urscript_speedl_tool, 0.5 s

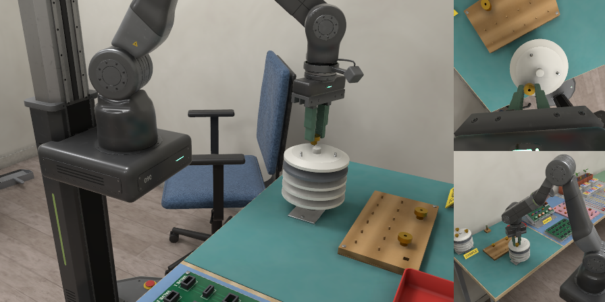R 189 318 851, 0 100 0, -80 0 -60, 22. Base. Camera 480, 0 39 92, 100 0 0

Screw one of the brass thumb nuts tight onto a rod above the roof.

speedl(in_tool([0.000, 0.002, 0.000, 0.00, -0.01, 2.23]), a=5)
rq_move(255)
set_base([0.000, 0.000, 0.000])
